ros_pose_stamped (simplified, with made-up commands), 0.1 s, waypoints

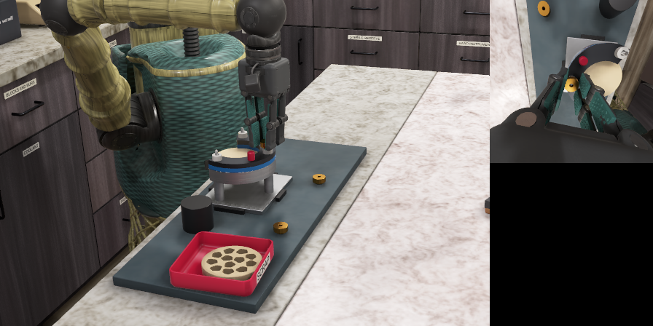R 784 -65 1162, 0 0 -100, -81 -59 0, 22. Camera 2058 -535 1700, -87 29 -40, 34 94 -5
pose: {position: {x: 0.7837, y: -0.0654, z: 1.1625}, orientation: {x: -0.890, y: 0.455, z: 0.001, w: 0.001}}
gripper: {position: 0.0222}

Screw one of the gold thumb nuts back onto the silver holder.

pose: {position: {x: 0.7830, y: -0.0655, z: 1.1634}, orientation: {x: -0.762, y: 0.647, z: 0.000, w: -0.003}}
gripper: {position: 0.0170}
